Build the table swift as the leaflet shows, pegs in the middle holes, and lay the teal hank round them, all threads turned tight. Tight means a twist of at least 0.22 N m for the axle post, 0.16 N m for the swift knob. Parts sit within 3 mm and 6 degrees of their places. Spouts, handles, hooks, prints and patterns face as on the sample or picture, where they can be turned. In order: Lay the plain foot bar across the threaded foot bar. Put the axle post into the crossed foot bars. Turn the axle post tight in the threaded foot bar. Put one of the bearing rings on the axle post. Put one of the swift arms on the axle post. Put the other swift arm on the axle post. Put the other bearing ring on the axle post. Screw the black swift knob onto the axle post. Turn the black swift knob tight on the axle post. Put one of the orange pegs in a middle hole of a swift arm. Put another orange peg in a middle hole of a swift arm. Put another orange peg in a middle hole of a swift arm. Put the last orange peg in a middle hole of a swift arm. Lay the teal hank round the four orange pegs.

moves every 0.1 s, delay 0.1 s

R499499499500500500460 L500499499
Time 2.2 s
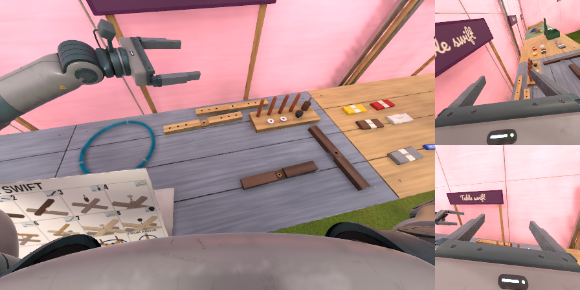C556 R610528329456507590589521541128e648606260 L479560369582523553548526416128e353562290

R498503502498499499460
R497508509496497497460 L499499499
R495517518492494494466
R494525527488491492500
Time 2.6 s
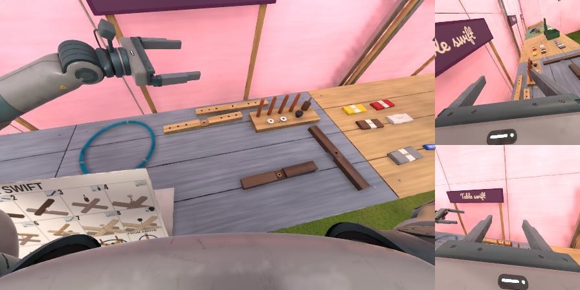C556 R609530332454512588588520543056e649605259 L479560369582523553547526416128e353562291

R492531533485489490500
R492534536484488488500
R491536538484488487500
R491537538484488486500
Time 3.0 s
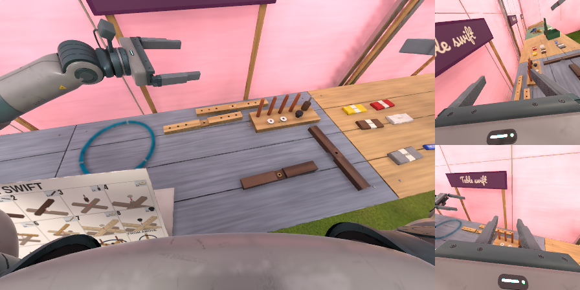C556 R606541343446532578584518551054e654596259 L479560369582523553548526416128e353562290

R492537538484488486500
R492536538484488485500
R494534536486488485500e515446514
R496532532488490486500e509452519
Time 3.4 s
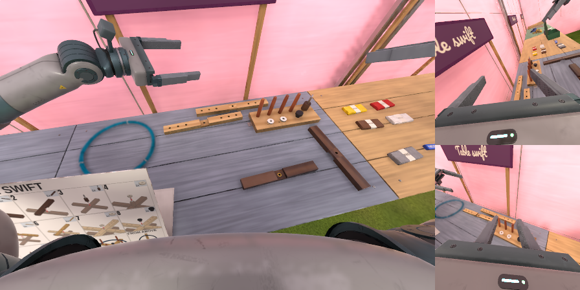C556 R603553356443554562579515560054e660579261 L479560369582523553548526416128e353562290

R497529529489491487500e500468530
R497529529489491487500e489485545
R496529532489490486500e479496559
R495531535489489485500
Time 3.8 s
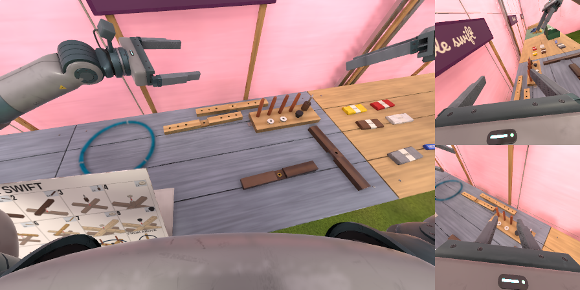C556 R603562365445568549574512566054e660572269 L479560369582523553548526416128e353562290

R494532537489488483500
R494533537488488482500e468490562
R495533537489488481500e470481556
R496533537489488481500e472473550
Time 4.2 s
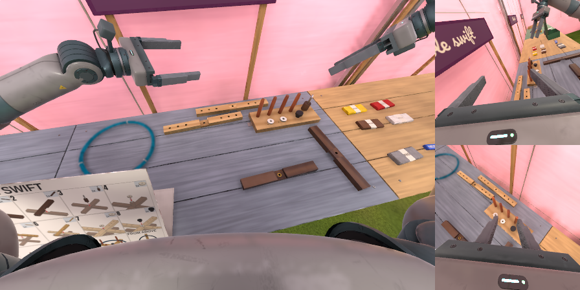C556 R601574378455584530565509575054e649570293 L479560369582523553548526416128e353562290

R497533538490488481500e471470547
R498533538491488481500e468470547
R498532539491487480500e464469545
R498532539492487480500e459472546
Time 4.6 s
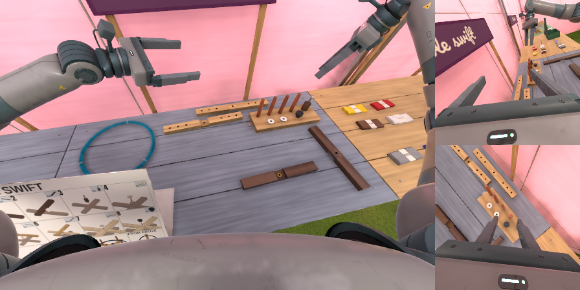C556 R600585391470594514555505583054e639560308 L479560369582523553548526416128e353562290

R499531539493488480500e455472546
R499529537494489481500e453477542
R500525533495490482500
R500521527497491485500
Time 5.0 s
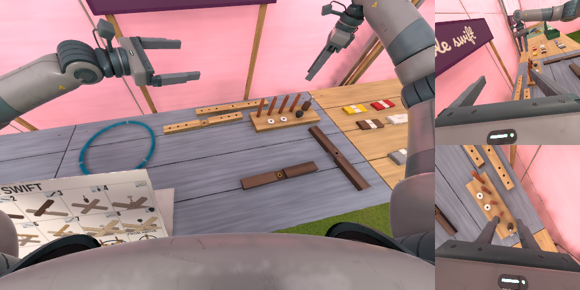C556 R600594402487599503545503589054e629554318 L479560369582523553548526416128e353562290

R500516520498493489500
R499510513499496493500
R500505506500498496500
hold
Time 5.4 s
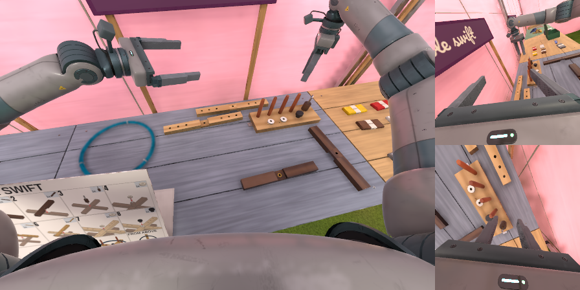C556 R600600409499600499539501592054e617551327 L479560369582523553548526416128e353562289

hold
R499499499
hold
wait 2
R499498498
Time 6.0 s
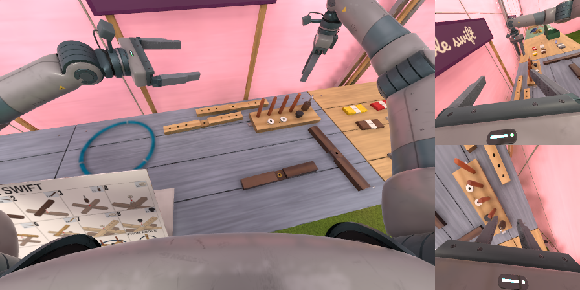C556 R600600409500600500538500592054e617551327 L479560369582523553548526416128e353562290

R499498497
hold
hold
hold
hold
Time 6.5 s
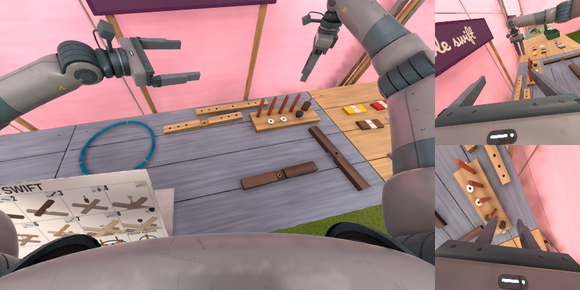C556 R600600409500600500538500592054e617551327 L479560369582523553548526416128e353562290

Re498496501
Re499489501 Le502501502
Re500483500 Le502501502
Re500479500
Re500479499
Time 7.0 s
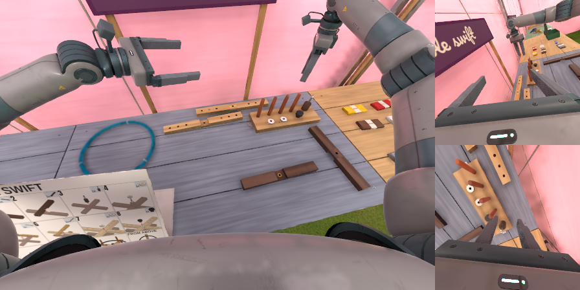C556 R599600409500600500538500592054e618546326 L479560369582523553547526416128e353562290

Re498479501
Re498479499
Re497481500
Re496479500
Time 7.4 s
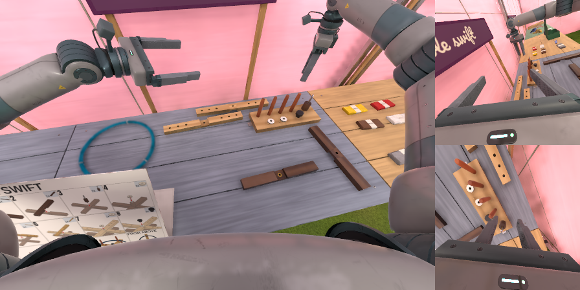C556 R600599409500600500538500592054e619539325 L479559369582523553548526416128e353562290

Re494480502
Re493480502
hold
hold
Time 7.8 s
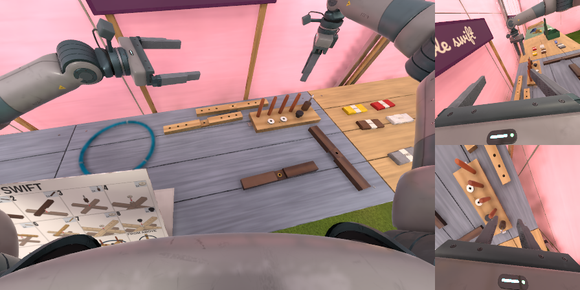C556 R600599409500600500538500592054e618532325 L479560369582523553548526416128e353562290

hold
hold
hold
L500488498
L500475498
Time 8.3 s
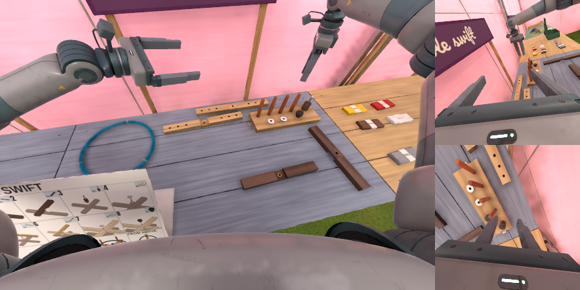C556 R600599409500600500538500592054e618532325 L479560369582523553548526416128e353562290

L501457498
L501445498e504471510
L501441499e505469511
L500443499e505470510
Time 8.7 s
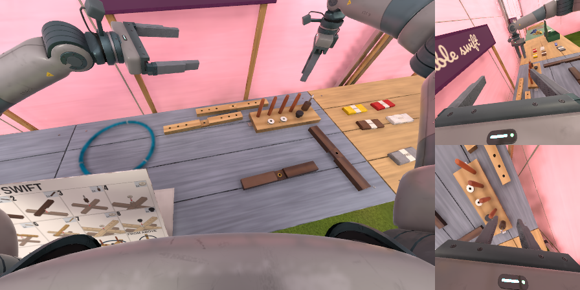C556 R600599409500600500538500592054e618532325 L479549369582523553548526416128e354557291

L500454498
L500465498
L500479498
hold
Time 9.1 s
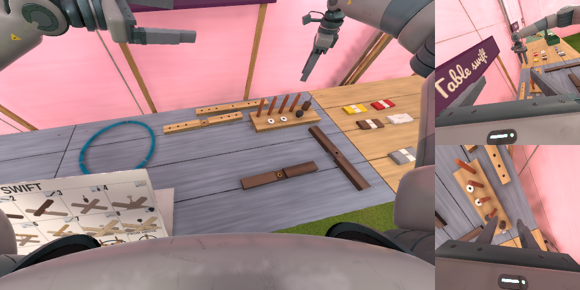C556 R600599409500600500538500592054e618532325 L479532369582523553547526416128e355547294

hold
hold
L500499499
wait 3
L500499498
hold
hold
B499499501
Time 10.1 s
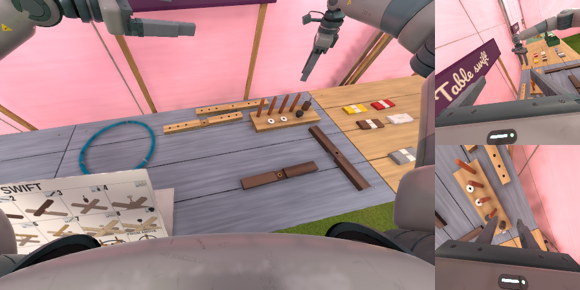C556 R600599409500600500538500592054e618532325 L479531368582523553548526416128e355547294

B497496503
B494491507
L502498497 B491485510
B488480514
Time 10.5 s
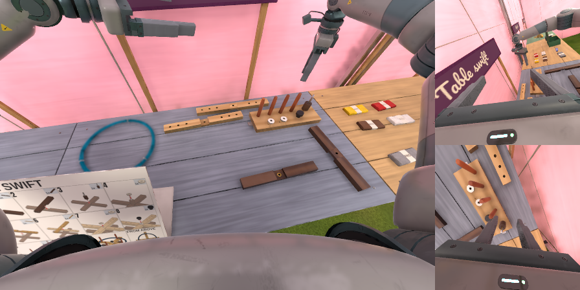C556 R600599408500600500538500592054e618532324 L479531368582523553548525416128e355547295

B485475517
B482470521
B480466524
B478462527
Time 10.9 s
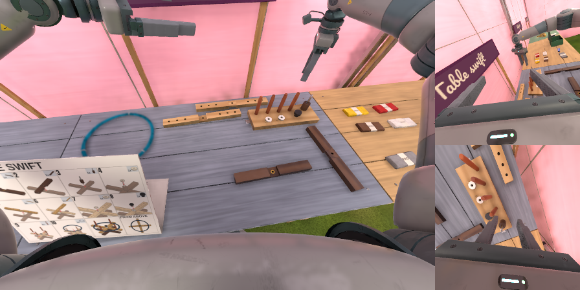C556 R600599408500600500538500592054e619532324 L479530368582523553547526416128e355547294

B475458530
B472454533
B471450536
B469447538
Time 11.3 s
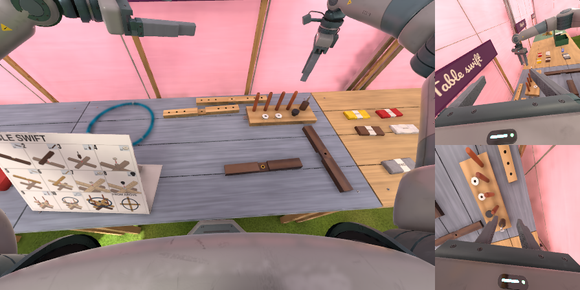C556 R600599408500600500538500592054e619532325 L479530368582523553547526416128e356547294

B468444539
B466442541
L501499499 B465439543
B464437544
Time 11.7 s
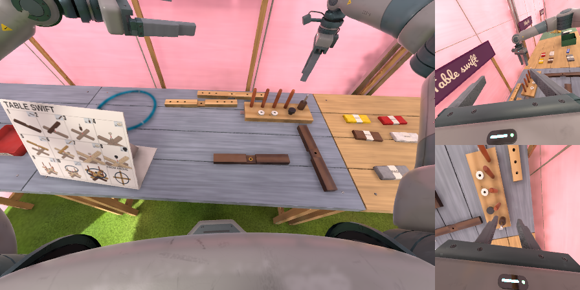C556 R600599409500600500538500592054e618532325 L479531368582523553547526416128e355547294

B463436545
B463435546
B462435546
B462434546
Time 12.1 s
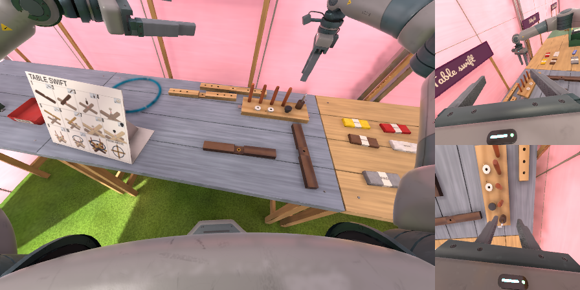C556 R600599409500600500538500592054e618532325 L479530368582523553548526416128e355547295

B463435546
B463435546
B463436545
B464437544
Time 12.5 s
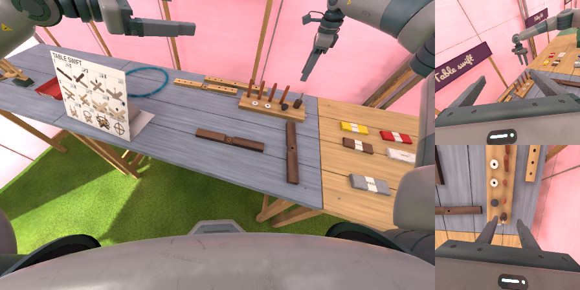C556 R600599409500600500538500592054e618532325 L479531369582523553548526416128e355547294

B466440543
B467442541
B468445539
B469448537
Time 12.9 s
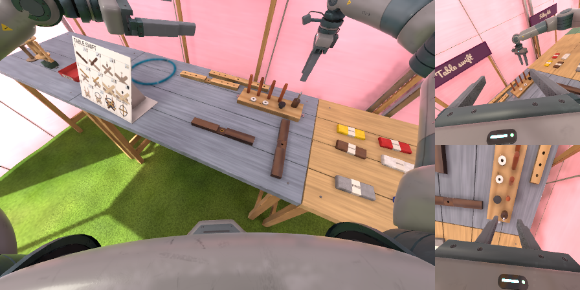C556 R600599409500600500538500592054e616532325 L479530369582523553548526416128e353547298

B471451535
B473455532
B476459529
B478463526
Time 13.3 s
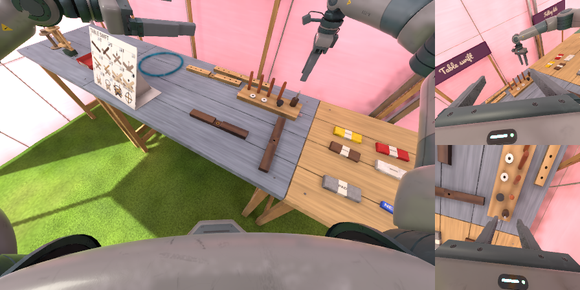C556 R600599409500600500538500592054e617532325 L479530369582523553548526416128e355547295

B481467524
B483472521
B486477517
B489482513
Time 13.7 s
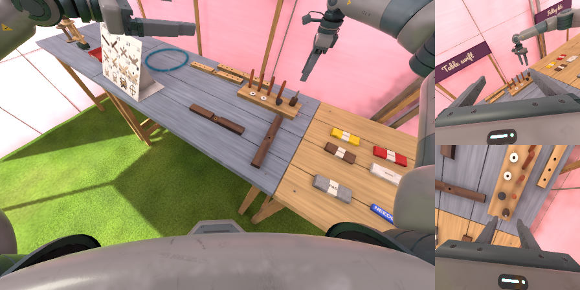C556 R599599409500600500538500592054e617532325 L479530369582523553548526416128e355547295

B492487509
B495492506
B497496503
hold
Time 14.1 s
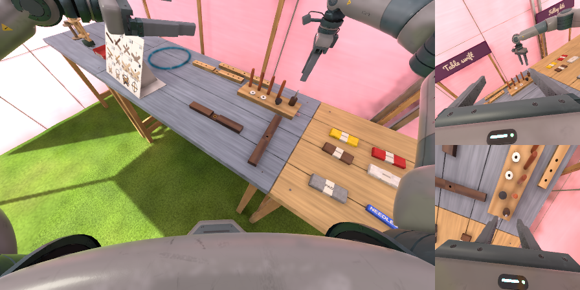C556 R600599409500600500538500592054e617532325 L479530369582523553548526416128e355547295

hold
hold
hold
hold
R500500498500497500500 L508508496499498501460
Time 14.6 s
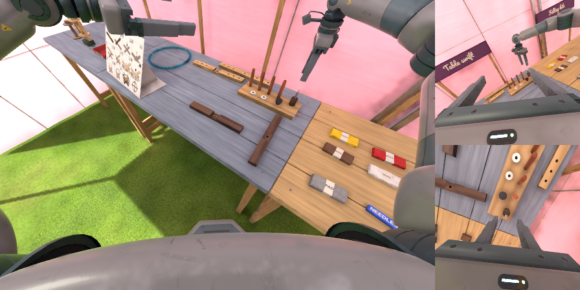C556 R600599409500600500538500592054e618532325 L479530368582523553548526416128e355547294

R501502497500493500500 L516518494497497502460
R501505497500487500500 L528533491495495504460
R502508496500483500500 L537542489493493505460
R502509496500480500500 L543550487492491506470
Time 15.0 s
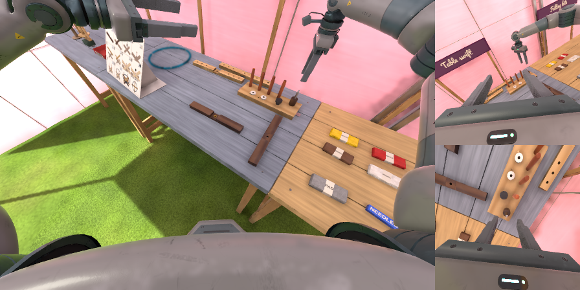C556 R600600408500600500533500595054e619532324 L483535367580526555549524416088e357548297

R503510495500478500500 L546553486491490506500
R503510495500478500500 L546554485491490506500e549519544
R502510495500478500500 L546554484491490505500e553520543
R502509496500480500500 L546554484490490505500e558521542
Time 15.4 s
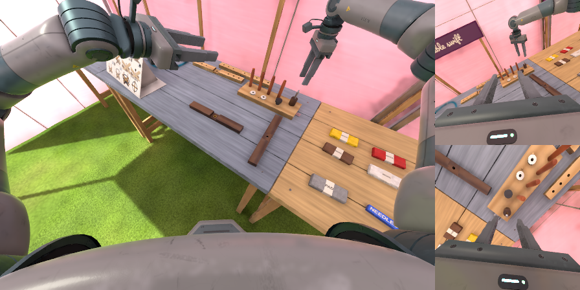C556 R601604407500600500507500600054e620535323 L499555363571538560557519420058e373555313

R501508497500483500500 L547554484490490505500e565523541
R500510498500488500500 L547555484490490505500e568526537
R500512498 L547555484490490505500e570527533
R499510498 L546555483490490505500e571527528
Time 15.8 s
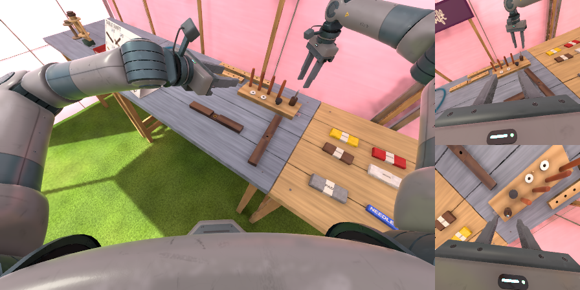C556 R601607406500600500488500599054e621537323 L514573358562548562565514425058e394563326

L546555483490490504500e572529522
L546555483490490504500
L546555483490490504500
L545555483489490504500
